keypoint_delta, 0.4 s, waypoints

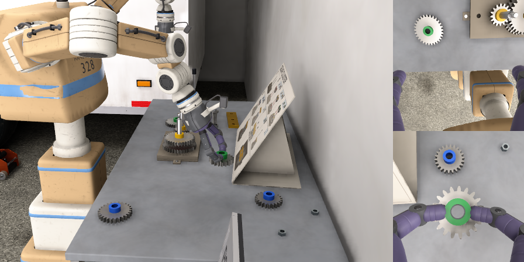R 70 438 948, 52 84 -12, -22 0 -97, 23, tips 0 -21 130, 0 19 130. L -103 308 1435, 0 100 0, -5 0 -100, 126, tips 0 75 146, 0 -74 147. Base. Camera 562, 0 36 93, 100 -1 0

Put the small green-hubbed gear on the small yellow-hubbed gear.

R459457612484502538514502566t500513493i500480488 L500500501500500499500500499 B500500500
